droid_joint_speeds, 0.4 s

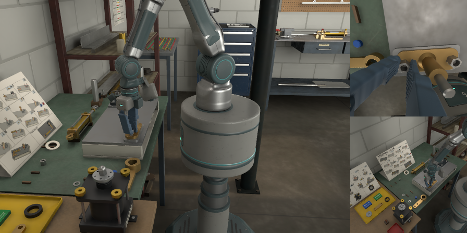R joints -34 20 134 -1 26 -126, 341 209 930, -1 -1 -100, -32 -95 1, 18. Torso joints 207. Base. Camera 69 1198 1441, 10 -91 -41, -99 -11 0

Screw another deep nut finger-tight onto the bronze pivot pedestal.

[-0.05, -0.01, 0.01, 0.00, -0.01, 2.11, 1.00, 0.000, 0.000, 0.000, 0.000]
